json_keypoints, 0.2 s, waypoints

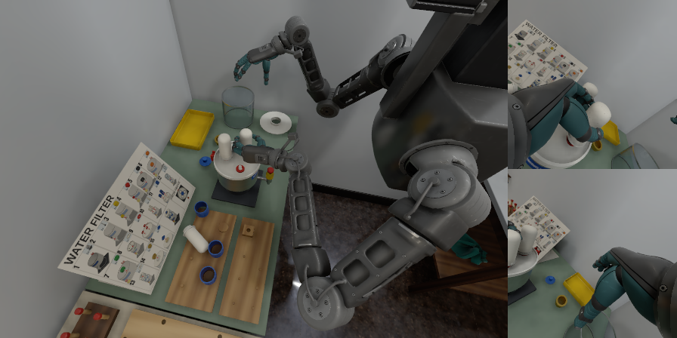R 509 -244 1114, 24 9 -97, 91 33 25, 96, tips 15 -12 123, 21 106 124, 4 106 125, -13 107 122. L 482 -12 1037, 46 -83 -33, -87 -49 1, 44, tips 15 -18 124, 23 -76 126, 6 -76 125, -10 -43 56. Base. Camera 374 519 1638, 8 -56 -82, -98 -19 3
{"right": {"points": [480.3, -254.6, 1229.9, 456.1, -263.2, 1099.1, 561.4, -224.4, 1128.6], "thumb": [15.1, -12.2, 123.0], "index": [21.1, 105.7, 124.2], "middle": [4.0, 106.3, 125.3], "ring": [-12.5, 106.7, 121.6]}, "left": {"points": [427.0, 86.9, 1077.4, 453.9, -27.5, 1037.6, 509.4, 3.3, 1037.1], "thumb": [15.0, -17.6, 124.5], "index": [22.8, -75.9, 125.6], "middle": [5.8, -76.3, 125.3], "ring": [-10.4, -42.8, 55.9]}, "base": [0.0, 0.0, 0.000]}

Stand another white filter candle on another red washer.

{"right": {"points": [480.2, -254.4, 1230.2, 456.0, -262.9, 1099.4, 561.3, -224.1, 1128.8], "thumb": [14.9, -12.0, 123.1], "ring": [-12.6, 106.7, 121.6]}, "left": {"points": [427.1, 86.8, 1077.4, 449.9, -30.0, 1037.7, 513.6, 5.4, 1037.1], "thumb": [14.9, -12.5, 124.5], "index": [22.8, -79.9, 125.6], "middle": [5.8, -81.1, 125.7], "ring": [-10.4, -41.8, 60.9]}, "base": [-0.2, 0.1, 0.000]}
